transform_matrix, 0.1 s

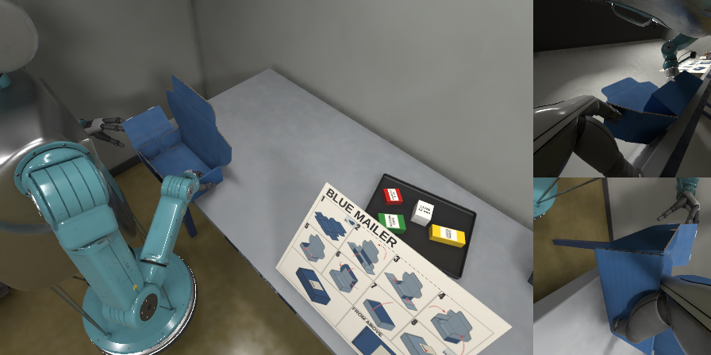R 387 -107 801, 72 -14 -68, 1 98 -19, 4, tips 13 39 123, 21 59 124, 4 58 124. L 278 254 824, 65 -54 -54, -33 43 -84, 96, tips 15 12 123, 21 -104 125, 4 -106 125. Base. Camera 98 -679 1622, 42 45 -79, 74 -68 1
right matrix: -0.699 0.014 0.715 0.387 -0.127 0.981 -0.144 -0.107 -0.704 -0.191 -0.684 0.801; gripper: 0.004; thumb: 0.013 0.039 0.123; index: 0.021 0.059 0.124; middle: 0.004 0.058 0.124
left matrix: -0.687 -0.331 0.647 0.278 -0.720 0.435 -0.542 0.254 -0.102 -0.837 -0.537 0.824; gripper: 0.096; thumb: 0.015 0.012 0.123; index: 0.021 -0.104 0.125; middle: 0.004 -0.106 0.125
base: 0.000 0.000 0.000

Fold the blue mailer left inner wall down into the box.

right matrix: -0.686 0.020 0.727 0.386 -0.136 0.979 -0.155 -0.107 -0.715 -0.205 -0.669 0.791; gripper: 0.000; thumb: 0.018 0.062 0.113; index: 0.020 0.048 0.119; middle: 0.004 0.052 0.121
left matrix: -0.727 -0.289 0.623 0.286 -0.672 0.483 -0.561 0.245 -0.139 -0.827 -0.545 0.834; thumb: 0.015 0.011 0.123; index: 0.022 -0.110 0.122; middle: 0.004 -0.107 0.125
